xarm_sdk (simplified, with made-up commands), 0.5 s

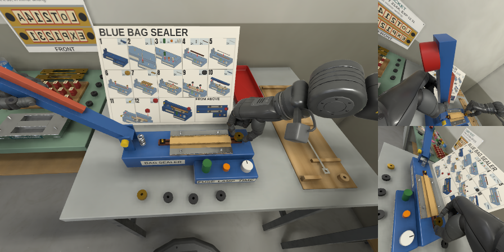R 420 -165 90, 0 1 -100, 66 75 1, 10, tips 15 29 124, 15 64 125, 7 45 63, -10 43 56, -22 42 51. L 432 269 243, -3 -98 -17, -100 3 0, 16, tips 15 -25 124, 15 -66 126, 6 -45 62, -10 -43 55, -22 -41 51. Base. Head -4 40. Camera 167 -5 445, 63 -5 -77, -7 -100 1
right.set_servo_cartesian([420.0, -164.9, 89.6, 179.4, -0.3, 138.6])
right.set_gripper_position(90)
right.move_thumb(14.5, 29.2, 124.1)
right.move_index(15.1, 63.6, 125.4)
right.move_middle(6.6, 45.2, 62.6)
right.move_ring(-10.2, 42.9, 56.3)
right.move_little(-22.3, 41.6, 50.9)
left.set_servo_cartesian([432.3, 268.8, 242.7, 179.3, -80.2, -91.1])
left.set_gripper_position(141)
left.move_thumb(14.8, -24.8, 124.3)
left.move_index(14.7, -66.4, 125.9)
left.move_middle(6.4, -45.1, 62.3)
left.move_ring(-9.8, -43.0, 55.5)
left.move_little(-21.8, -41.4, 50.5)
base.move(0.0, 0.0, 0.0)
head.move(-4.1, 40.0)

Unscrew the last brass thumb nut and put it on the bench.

right.set_servo_cartesian([418.9, -164.5, 90.8, 180.0, 0.0, 110.1])
right.set_gripper_position(140)
right.move_thumb(14.4, 25.6, 124.3)
right.move_index(14.9, 67.3, 125.3)
right.move_middle(6.5, 45.3, 63.2)
right.move_ring(-10.3, 43.0, 56.6)
right.move_little(-21.6, 41.9, 51.6)
left.set_servo_cartesian([431.8, 269.1, 243.2, 179.2, -80.2, -91.0])
left.set_gripper_position(10)
left.move_thumb(17.3, -39.7, 120.5)
left.move_index(16.8, -50.8, 121.6)
left.move_middle(6.4, -45.2, 62.3)
left.move_ring(-9.9, -43.2, 55.1)
left.move_little(-21.4, -41.4, 50.6)
base.move(0.1, -0.1, 0.0)
